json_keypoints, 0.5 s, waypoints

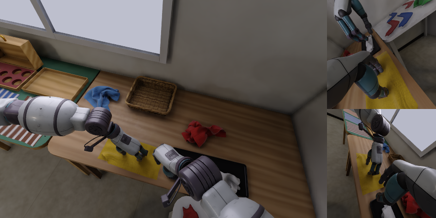R 620 -150 133, 0 -1 -100, 53 85 -1, 31, tips 21 32 153, 30 84 155, 6 84 155. L 626 17 21, 1 0 -100, -21 98 -1, 56, tips 21 -19 154, 30 -96 155, 6 -95 155. Base. Camera 440 -192 777, 54 22 -81, 46 -89 7
{"right": {"points": [620.6, -148.7, 252.6, 606.9, -171.4, 132.8, 634.0, -127.9, 132.4], "thumb": [20.9, 32.0, 152.9], "index": [29.8, 83.8, 154.6], "middle": [5.8, 83.6, 154.6]}, "left": {"points": [624.5, 17.2, 141.0, 617.6, 53.9, 20.8, 633.5, -20.5, 21.2], "thumb": [21.1, -18.8, 153.7], "index": [29.7, -95.7, 155.0], "middle": [5.5, -94.8, 154.7]}, "base": [0.0, 0.0, 0.000]}

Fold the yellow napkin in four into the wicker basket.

{"right": {"points": [621.3, -148.7, 252.1, 607.4, -171.4, 132.3, 634.6, -127.9, 131.9], "thumb": [21.1, 31.8, 153.0], "index": [29.8, 83.3, 154.6]}, "left": {"points": [624.6, 17.3, 136.8, 619.2, 46.0, 16.7, 631.6, -12.1, 16.9], "thumb": [20.9, -27.0, 153.5], "index": [29.7, -84.8, 155.1], "middle": [5.6, -85.4, 154.7]}}
